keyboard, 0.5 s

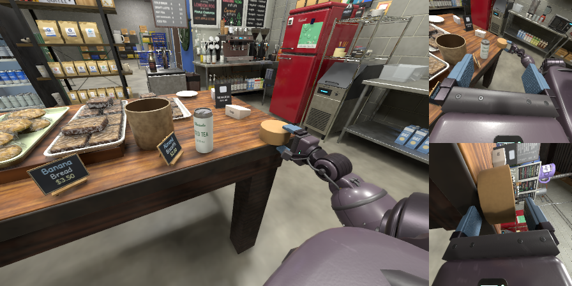R 263 293 485, -41 0 91, 1 -100 0, 82. L -251 -13 107, 66 10 74, 75 -7 -66, 94. Camera 1340, 0 54 84, 100 0 0

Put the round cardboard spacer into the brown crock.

R> w1 x33
